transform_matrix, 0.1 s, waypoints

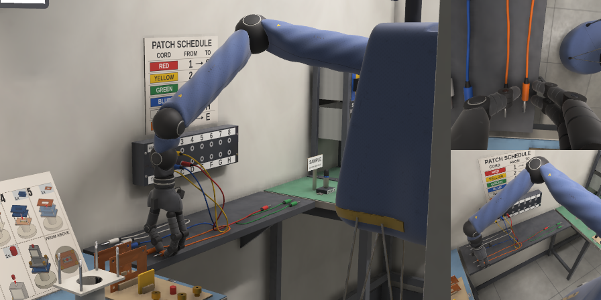R 673 209 842, 0 0 -100, -100 0 0, 21, tips 0 -22 176, 15 21 178, -15 21 178. Base. Camera -635 1636 1481, 60 -78 -18, -79 -61 0
matrix: 0.004 -1.000 -0.003 0.673 -1.000 -0.004 -0.005 0.209 0.005 0.003 -1.000 0.842; gripper: 0.021; thumb: 0.000 -0.022 0.176; index: 0.015 0.021 0.178; middle: -0.015 0.021 0.178
base: 0.000 0.000 0.000

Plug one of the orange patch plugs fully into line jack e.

matrix: 0.004 -1.000 -0.002 0.673 -1.000 -0.004 -0.002 0.208 0.002 0.002 -1.000 0.839; thumb: 0.000 -0.022 0.177; middle: -0.015 0.022 0.178
base: 0.000 0.001 0.000
